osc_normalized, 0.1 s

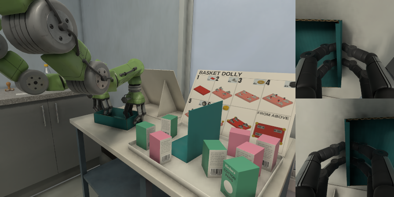R 535 27 26, 0 0 -100, -29 96 0, 2, tips 18 -4 143, 18 14 143, -18 15 143, -18 -3 144. L 469 238 26, 1 0 -100, -30 95 0, 0, tips 19 -1 143, 18 -18 144, -18 -18 144, -18 -1 143. Base. Camera 52 -587 320, 66 72 -23, 73 -68 -1

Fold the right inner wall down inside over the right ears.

[-0.006, 0.001, -0.008, 0.000, 0.000, 0.000, 1.00, 0.000, 0.000, 0.000, 0.000, 0.000, 0.000, 0.000, 0.000, 0.000, 0.000, 0.000, 0.000, 0.000, 0.000, 0.000, 0.000, 0.000, 0.000, 1.00, 0.000, 0.000, 0.000, 0.000, 0.000, 0.000, 0.000, 0.000, 0.000, 0.000, 0.000, 0.000, 0.000, 0.000, 0.000]
